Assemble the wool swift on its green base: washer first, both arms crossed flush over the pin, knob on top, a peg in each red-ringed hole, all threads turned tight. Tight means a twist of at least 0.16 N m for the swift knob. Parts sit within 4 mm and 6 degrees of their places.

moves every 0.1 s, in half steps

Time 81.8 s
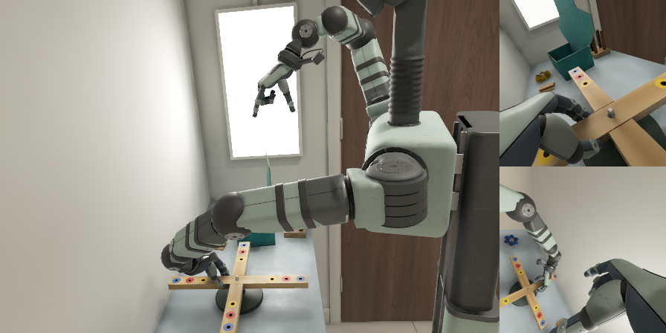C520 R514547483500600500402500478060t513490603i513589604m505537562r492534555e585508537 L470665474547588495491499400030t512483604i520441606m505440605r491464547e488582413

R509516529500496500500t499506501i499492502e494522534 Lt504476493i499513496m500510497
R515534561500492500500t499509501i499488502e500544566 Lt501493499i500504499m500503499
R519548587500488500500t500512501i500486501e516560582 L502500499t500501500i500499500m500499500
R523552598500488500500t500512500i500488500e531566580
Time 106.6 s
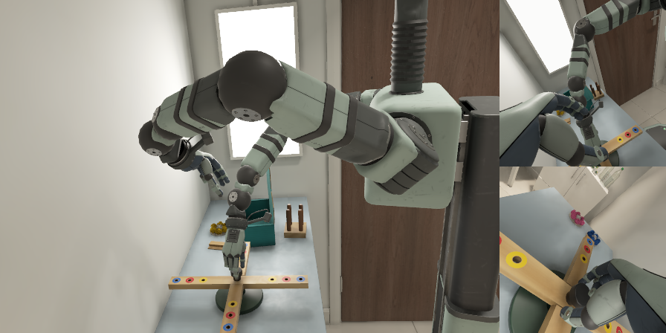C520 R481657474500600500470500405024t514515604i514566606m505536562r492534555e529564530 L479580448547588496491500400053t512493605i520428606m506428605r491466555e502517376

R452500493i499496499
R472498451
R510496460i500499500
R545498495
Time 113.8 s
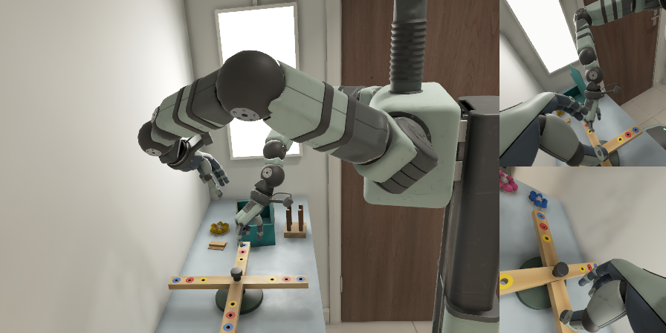C520 R492641488500600499410499456028t512511604i513567606m505537562r492534555e543554552 L479580448547588496491500400053t512493605i520428606m506428605r491466555e502517376

R525490527
hold
hold
hold
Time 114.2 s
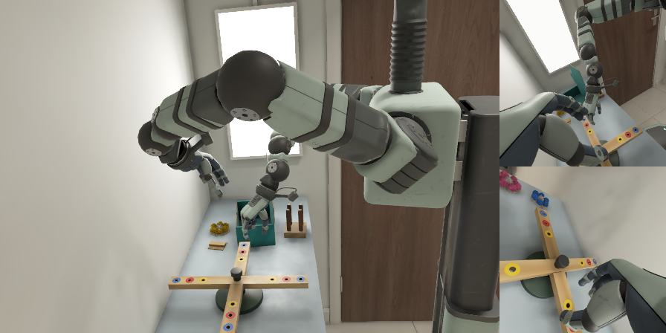C520 R495640491500600499410500456028t512511604i513567606m505537562r492534555e546553555 L479580448547588496491500400053t512493605i520428606m506428605r491466555e502517376

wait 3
R502500499
hold
hold
R505496502498502501500
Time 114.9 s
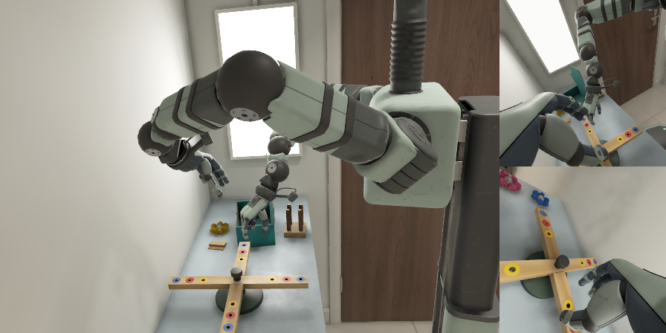C520 R495640491500600500410500456028t512511604i513567606m505537562r492534555e546553555 L479580448547588496491500400053t512493605i520428606m506428605r491466555e502517376

R530486516491508499500t500504500i499496499
R557476536484514498500t500505500i499495499e568502555
R578466553477518496500
R591462564474522493500t501504500i500496500
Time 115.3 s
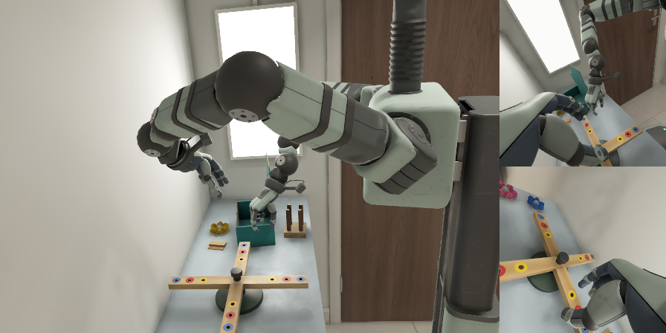C520 R504636497501599489407497464022t512515604i512563605m505537562r492534555e559553564 L478581448547588496491500400053t512493605i520428606m506428605r491466555e502516376

R593462569472524494500t501500500i500500501
R589466571472522494500t501505500i501495500m500500499
R581472578472522494500t500500501i500499500m500500501
R576480586474522495500t500501500i500498500m500500501
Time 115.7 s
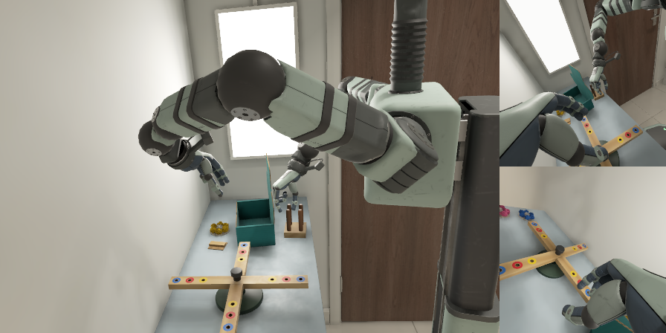C520 R520629510502596472402496478018t513518604i513560605m505537562r492534555e593554574 L479580448547588496491500400053t512493605i520428606m506428605r491466555e502517376

R565490597476520494500t500509498i501491498m500500499r500500499
R553498604479518495500t500501500i500499500m500500499r500500501
R536508610481518495500m499500500
R522518614485514495500m500500501r500500501
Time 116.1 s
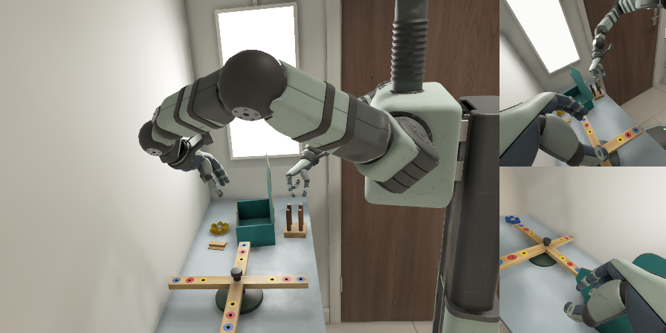C520 R533628532500589454400497495014t513521604i513557605m505537562r492534556e621559570 L479580448547588496491500400053t512493605i520428606m506428605r491466555e501517376

R504528612490510497500
R495534609493508498500
R488536609493508498500
R486538608495506498500
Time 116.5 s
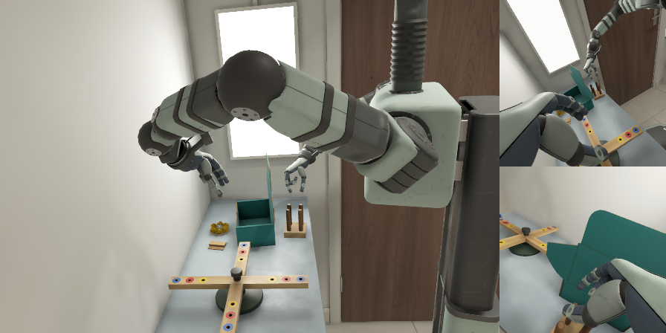C520 R533634556498585448400499501016t513519605i513559605m505537562r492534556e618559571 L479581448547588496491500400053t512493605i520428606m506428605r491466555e501517377

R486542602496506500500
R488544590497506499500
R490550553497506499500e440516506
R493550516
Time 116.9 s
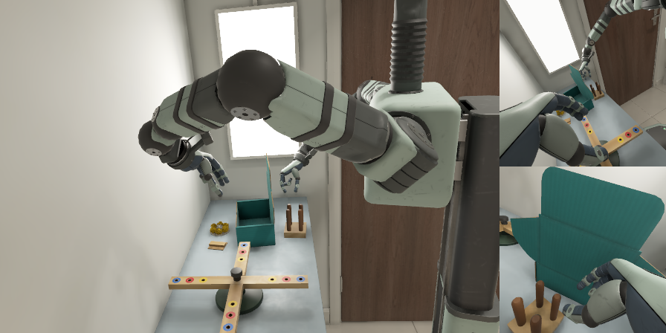C520 R529644574497584446400500505016t513519605i513559605m505537562r492534556e604559574 L479581448547588496491500400053t512493605i520428606m506428605r491466555e502517376

R498534494
R500510496
hold
hold
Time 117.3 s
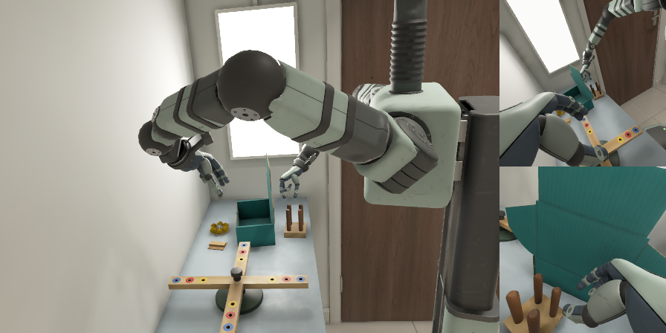C520 R529648573497584445400500505016t513519605i513559605m505537562r492534556e601561574 L479580448547588496491500400053t512493605i520428606m506428605r491466555e502517376

hold
hold
R500496496
hold
R500498496
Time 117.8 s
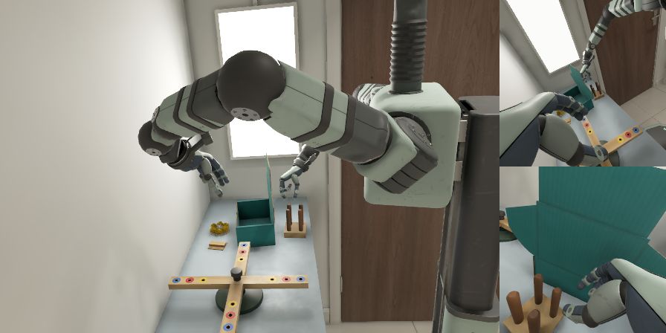C520 R529648573497584445400500505016t513519605i513559605m505537562r492534556e602561574 L479580448547588496491500400053t512493605i520428606m506428605r491466555e502517376

hold
hold
hold
R497512486
R494528474
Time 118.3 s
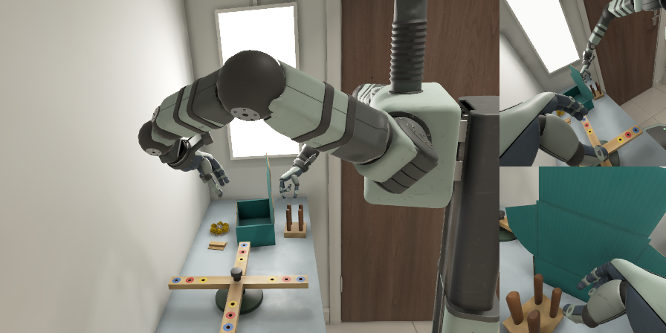C520 R528649572497584446400500506016t513519605i513559605m505537562r492534556e601561574 L479580448547588496491500400053t512493605i520428606m506428605r491466555e502517376

R495538470
R497540471
R499536475
R500528478
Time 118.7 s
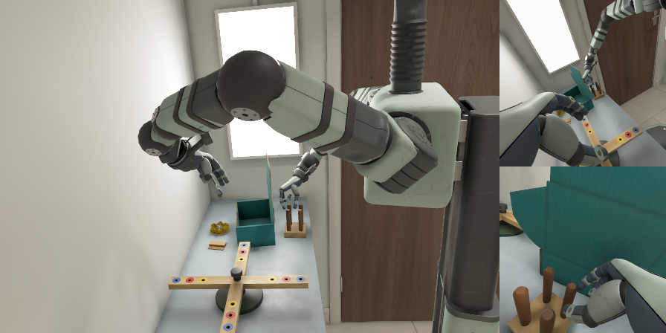C520 R528657567497584445400500505016t513519605i513559605m505537562r492534556e597565574 L479580448547588496491500400053t512493605i520428606m506428605r491466555e502517376

R499514485
hold
R501498497
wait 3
Rt500505500i500497500
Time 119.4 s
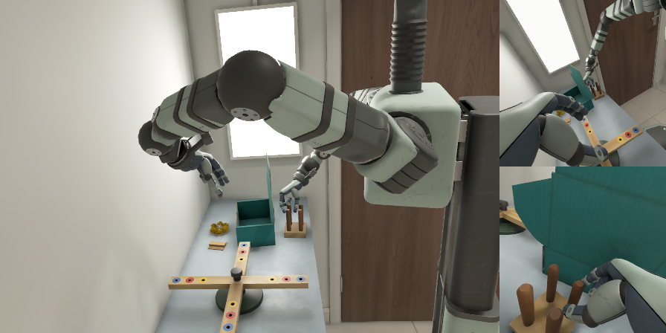C520 R527660565497584445400500505016t513519605i513559605m505537562r492534556e596566574 L479580448547588496491500400053t512493605i520428606m506428605r491466555e502517376

Rt500508500i500494500
Rt500506500i500491500
Rt500505500i500496500
Rt500505500i500495500
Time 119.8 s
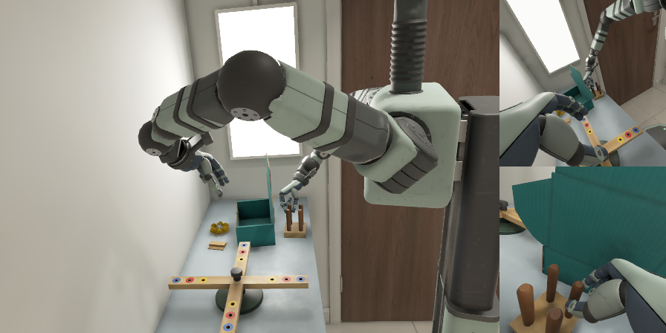C520 R527660565497584445400500506006t513525605i513552605m505537562r492534556e596566574 L479580448547588496491500400053t512493605i520428606m506428605r491466555e502517376

Rt500503499i500498499
Rt500507498i501492498m500500498r500500498
Rt501511496i502488496m500500497
R501482497t501512496i502488496r500500497
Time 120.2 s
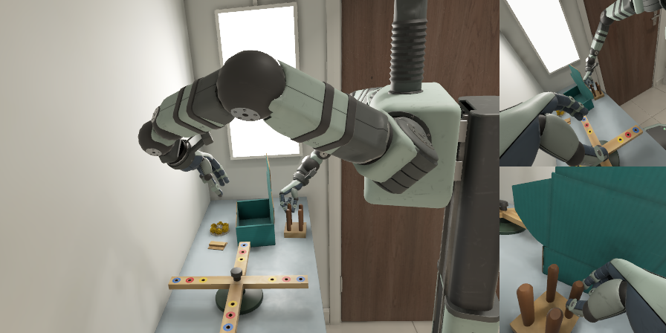C520 R527660565497584445400500506004t513527605i513551605m505537562r492534555e596566574 L479580448547588496491500400053t512493605i520428606m506428605r491466555e502517376

R502454499t501513496i502487496m500500497
R506432517m500500497r500500498
R513424546500504500500r500500498
R520426574500508500500m500500497r500500498
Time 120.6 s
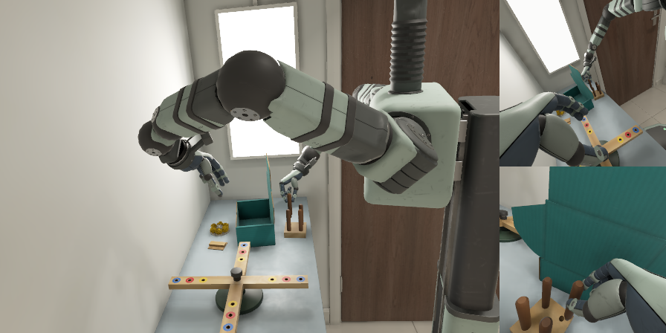C520 R528648570496584446400500507004t513527604i513550605m505537558r492534552e603560574 L479580448547588496491500400053t512493605i520428606m506428605r491466555e502517376

R523436592500512500500
R523440583500514500500m500500498r500500498
R524434551499514498500m500500498r500500498
R518434495500510500500
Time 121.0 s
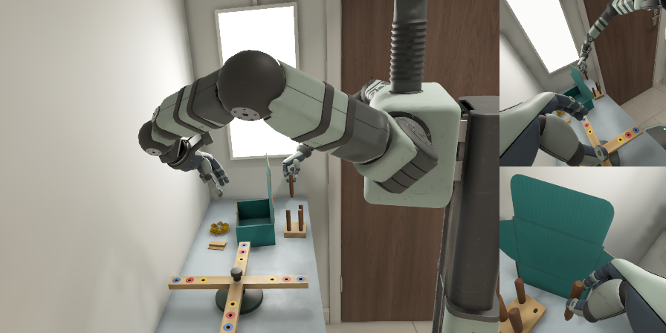C520 R533635586491584446401500516004t513527604i513550605m506537555r492534550e610557573 L479580449547588496491500400053t512493605i520428606m506428605r491466555e502517376

R506446433502506499500m500500498r500501498
R500464395
R495474382
R493482381
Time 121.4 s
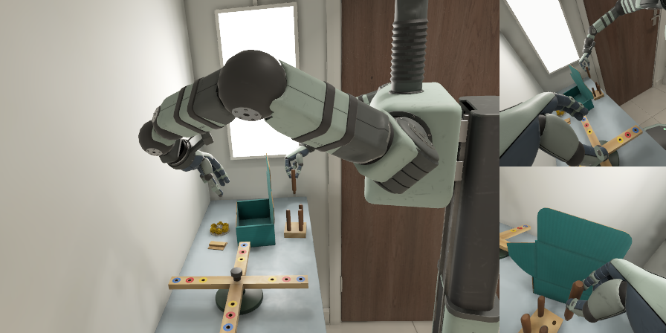C520 R533627569490584447402500519004t513527604i513550605m506537553r492535548e624560569 L479580448547588496491500400053t512493605i520428606m506428605r491466555e502517376

R488484380m500501499r500501499
R489486382498498501500
R491486381
R490488380500498500500
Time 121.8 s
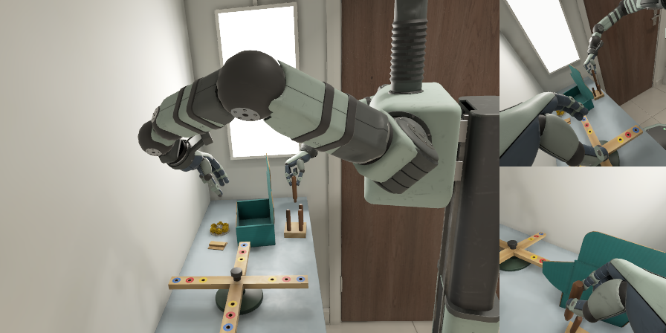C520 R531624545490584447402500518004t513527604i513550605m506538552r492536547e627562568 L479580448547588496491500400053t512493605i520428606m506428605r491466555e501517377

R484490380
R480492381500498500500
R475492385
R468494388
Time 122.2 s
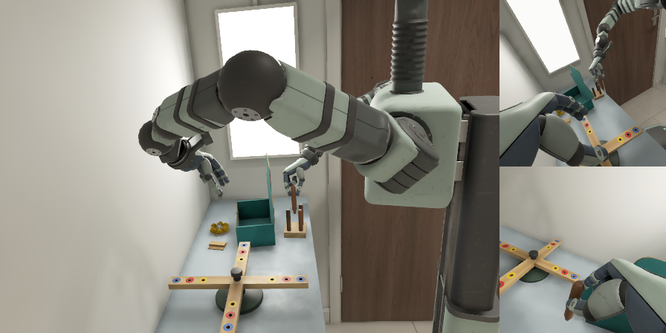C520 R527623520491584447402500517004t513527604i513550605m506538552r492536547e615558572 L479580448547588496491500400053t512493605i520428606m506428605r491466555e501517377

R460496389e358470520
R449500395
R442502398
R430504407501502502500
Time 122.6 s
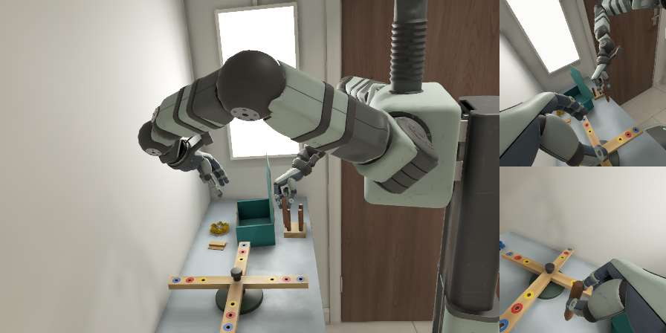C520 R517623499491584447402501517004t513527604i513550605m506538552r492536547e583552573 L479581448547588496491500400053t512493605i520428606m506428605r491466555e501517377

R420508415500504500500
R408510428500504500500
R402514441501504502500e387506434
R398518458501506502500
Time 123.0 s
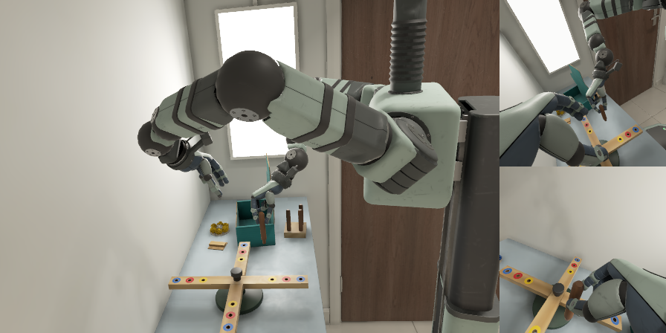C520 R498625483490584447402500520004t513527604i513550605m506538552r492536547e554550561 L478581448547588496491500400053t512493605i520428606m506428605r491466555e502517376

R394520474500508500500
R389520485498506501500
R389522489500506500500
R389522489500506500500
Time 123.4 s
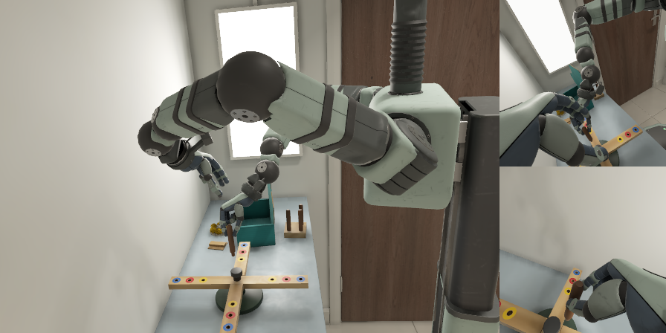C520 R475630479488584447403501524004t513527604i513550605m506538552r492536547e540553548 L479580448547588496491500400053t512493605i520428606m506428605r491466555e502517376

R389520489501508502500
R394524492501508502500e457538433
R398528492501506502500e462546429
R421534494500506500500
